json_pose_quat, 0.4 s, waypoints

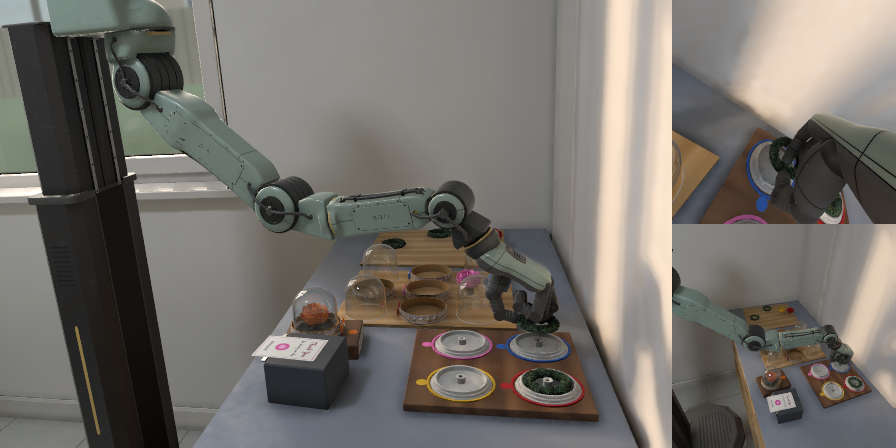R 838 -164 61, -1 0 -100, 99 -10 -1, 3, tips 22 39 128, 24 69 131, 8 54 78, -13 51 69. Base. Camera 750 -1186 550, -22 94 -27, 97 21 -8
{"arm": {"position": [0.838, -0.164, 0.061], "rotation": [0.004, -0.742, -0.670, 0.001], "gripper": 0.003, "thumb": [0.022, 0.039, 0.128], "index": [0.024, 0.069, 0.131], "middle": [0.008, 0.054, 0.078], "ring": [-0.013, 0.051, 0.069]}, "base": [0.000, 0.000, 0.000]}

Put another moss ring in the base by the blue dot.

{"arm": {"position": [0.839, -0.163, 0.046], "rotation": [0.000, -0.742, -0.670, 0.000], "gripper": 0.000, "thumb": [0.023, 0.042, 0.127], "index": [0.025, 0.065, 0.129], "middle": [0.008, 0.053, 0.079], "ring": [-0.013, 0.050, 0.070]}, "base": [0.000, 0.000, 0.001]}
